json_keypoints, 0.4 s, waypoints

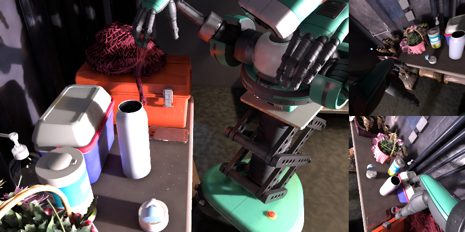R 502 -140 401, 0 1 -100, 100 -4 0, 95, tips 15 -6 125, 21 103 125, 4 104 126, -12 104 122, -28 102 103. L 444 222 420, 2 -7 -100, -100 -2 -2, 96, tips 15 12 123, 21 -106 124, 4 -106 125, -13 -107 122, -28 -104 102. Camera 956 438 661, -54 -62 -58, -75 66 0
{"right": {"points": [501.5, -141.4, 520.6, 444.4, -138.0, 400.5, 559.2, -142.1, 400.7], "thumb": [14.9, -6.5, 124.7], "index": [21.1, 102.5, 125.3], "middle": [3.9, 104.2, 125.8], "ring": [-12.5, 103.7, 121.7], "little": [-28.1, 102.3, 103.3]}, "left": {"points": [441.5, 230.2, 539.8, 385.8, 220.4, 419.2, 501.7, 222.7, 421.1], "thumb": [15.1, 12.0, 123.1], "index": [21.1, -105.7, 124.2], "middle": [4.0, -106.2, 125.3], "ring": [-12.5, -106.9, 121.5], "little": [-28.1, -104.4, 102.2]}}

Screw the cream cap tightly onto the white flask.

{"right": {"points": [551.6, -91.3, 479.9, 498.1, -71.3, 359.4, 610.9, -98.4, 360.7], "thumb": [14.9, -9.6, 124.2], "index": [21.1, 103.3, 125.4], "middle": [3.9, 103.3, 125.3], "ring": [-12.6, 103.7, 121.6], "little": [-28.1, 102.3, 103.2]}, "left": {"points": [455.8, 219.0, 456.1, 415.7, 159.0, 344.0, 530.1, 174.9, 354.6]}}
